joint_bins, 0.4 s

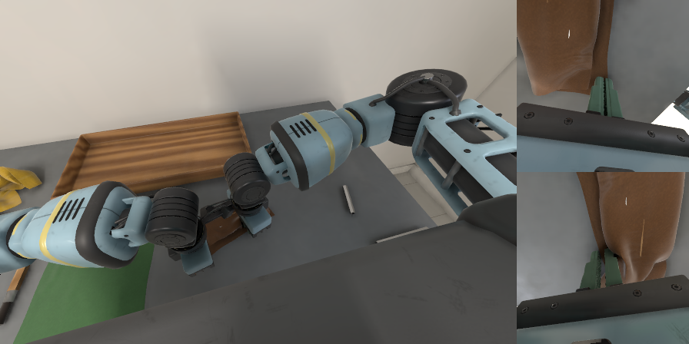R joints 110 21 -108 116 81 -73 -13, 364 -47 13, 0 1 -100, 94 33 0, 8. L joints 90 28 -90 127 69 -93 19, 320 74 13, 0 0 -100, -98 -19 0, 2. Torso joints 451. Base. Head -14 52. Camera 160 -19 499, 60 -15 -78, -25 -97 0

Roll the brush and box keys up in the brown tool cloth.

128 127 128 127 128 128 128 12 128 128 128 128 128 128 128 7 128 128 128 128 128 128
